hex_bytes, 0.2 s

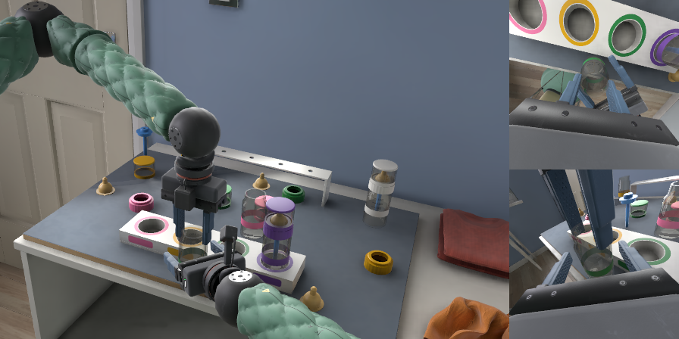R -83 601 808, -47 22 85, 87 0 48, 86. L -81 556 809, 0 100 0, 93 0 -36, 46. Base. Camera 675, 3 45 89, 100 -6 0

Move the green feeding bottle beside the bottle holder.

7FB8037FD80080080089B80080080080080080066C800800800
